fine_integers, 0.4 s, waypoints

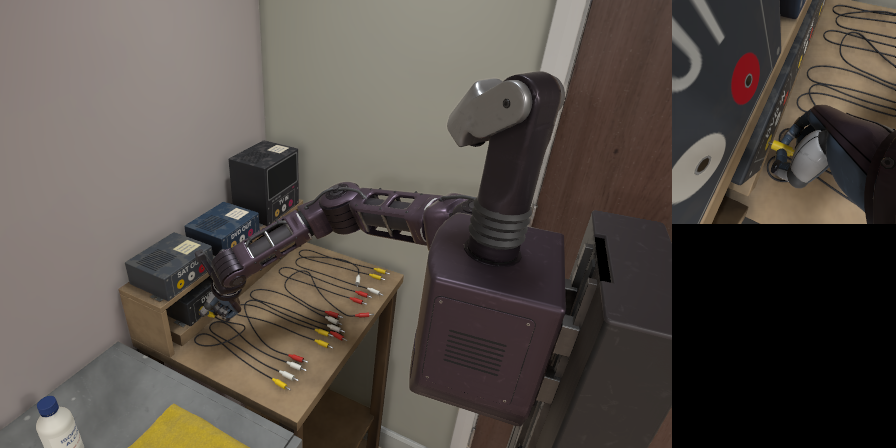R 627 -155 850, 54 38 -75, -14 -84 -53, 0, tips 15 30 90, 15 48 92, 5 38 53, -9 36 47, -18 35 43. Base. Camera 56 538 1619, 30 -80 -51, -93 -37 3
62658,-15467,84987,-25184,3868,-6995,5,1470,2996,9016,1530,4757,9213,532,3765,5291,-891,3588,4680,-1824,3501,4262,0,0,0

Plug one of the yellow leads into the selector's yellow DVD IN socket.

63746,-15554,85204,-25178,4583,-7117,0,1894,5274,7413,2132,2547,7307,538,3689,5353,-863,3572,4689,-1785,3461,4334,-7,-1,0
